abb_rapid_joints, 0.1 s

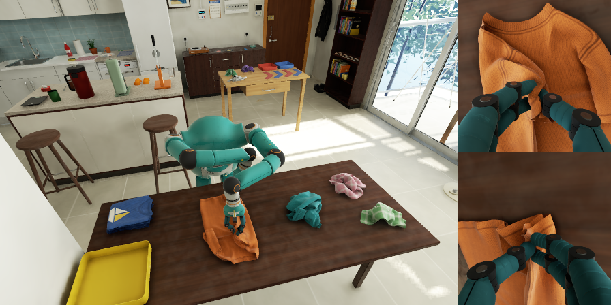R joints 140 21 -87 96 111 -97 13, 360 65 55, 0 -34 -94, 0 94 -34, 0, tips 0 -8 146, 12 3 147, -12 2 147. L joints 125 37 -73 72 -96 90 -40, 630 7 73, 20 0 -98, -21 -98 -5, 0, tips 0 7 147, 12 -6 148, -12 -8 147. Torso joints 314. Base. Camera 1272 -115 959, -81 14 -58, 20 98 -5
T_ROB_R: MoveAbsJ [140.3,20.5,-87.0,96.4,110.9,-96.6,13.3], vmax, fine, tool0;
T_ROB_R: g_MoveTo 0.0;
T_ROB_R: Set_thumb [0.0,-7.8,146.2];
T_ROB_R: Set_index [11.5,3.3,147.4];
T_ROB_R: Set_middle [-11.5,2.0,147.5];
T_ROB_L: MoveAbsJ [124.7,36.8,-73.4,71.8,-95.5,90.0,-40.2], vmax, fine, tool0;
T_ROB_L: g_MoveTo 0.0;
T_ROB_L: Set_thumb [0.0,7.5,146.8];
T_ROB_L: Set_index [11.5,-5.8,147.8];
T_ROB_L: Set_middle [-11.5,-8.0,147.4];
Set_torso [313.5];
Set_base [0.0,0.0,0.0];

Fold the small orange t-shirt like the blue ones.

T_ROB_R: MoveAbsJ [140.3,19.9,-85.8,95.1,110.5,-95.7,12.9], vmax, fine, tool0;
T_ROB_R: g_MoveTo 0.1;
T_ROB_R: Set_thumb [0.0,5.3,139.8];
T_ROB_R: Set_index [11.5,-8.0,142.0];
T_ROB_R: Set_middle [-11.5,-8.3,142.4];
T_ROB_L: MoveAbsJ [125.2,39.3,-72.7,73.1,-94.9,91.0,-38.5], vmax, fine, tool0;
T_ROB_L: Set_thumb [0.0,-7.7,139.5];
T_ROB_L: Set_index [11.5,6.3,142.1];
T_ROB_L: Set_middle [-11.5,3.5,142.1];
Set_base [-0.2,-0.2,0.0];
